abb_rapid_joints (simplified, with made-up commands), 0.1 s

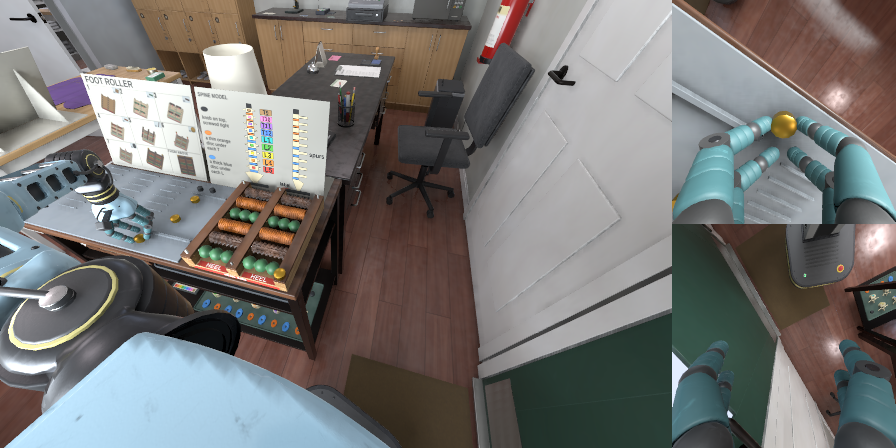R joints 121 84 -91 131 113 -110 -29, 316 -300 264, 0 0 -100, 16 99 0, 112, tips 19 -66 131, 19 66 131, -19 66 131, -19 -66 131. L joints 90 110 -109 62 -81 73 93, 169 744 26, -1 0 -100, -79 61 1, 21, tips 19 19 131, 19 -19 130, -19 -13 129, -19 11 129. Torso joints 612. Base. Head 33 49. Camera 117 44 550, 55 36 -75, 55 -84 0
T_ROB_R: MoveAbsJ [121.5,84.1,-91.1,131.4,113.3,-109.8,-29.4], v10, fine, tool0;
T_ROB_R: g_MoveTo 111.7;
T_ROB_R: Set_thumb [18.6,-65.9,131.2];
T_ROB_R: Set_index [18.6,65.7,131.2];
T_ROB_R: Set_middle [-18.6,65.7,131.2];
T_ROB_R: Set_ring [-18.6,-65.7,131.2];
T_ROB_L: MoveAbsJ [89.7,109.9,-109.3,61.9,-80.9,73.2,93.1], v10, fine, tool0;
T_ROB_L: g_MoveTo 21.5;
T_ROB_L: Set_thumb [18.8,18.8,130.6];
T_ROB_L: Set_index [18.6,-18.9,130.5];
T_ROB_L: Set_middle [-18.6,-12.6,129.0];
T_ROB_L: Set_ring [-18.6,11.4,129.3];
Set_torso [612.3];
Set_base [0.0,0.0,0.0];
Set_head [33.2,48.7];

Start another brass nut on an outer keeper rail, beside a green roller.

T_ROB_R: MoveAbsJ [121.5,84.1,-91.1,131.4,113.3,-109.8,-29.5], v10, fine, tool0;
T_ROB_L: MoveAbsJ [89.1,110.7,-106.5,62.7,-82.0,75.0,93.4], v150, fine, tool0;
T_ROB_L: g_MoveTo 5.7;
T_ROB_L: Set_thumb [18.7,11.1,128.0];
T_ROB_L: Set_index [18.6,-6.3,126.2];
T_ROB_L: Set_middle [-18.6,-5.6,126.4];
T_ROB_L: Set_ring [-18.6,4.1,125.8];
Set_base [-0.1,0.1,0.0];
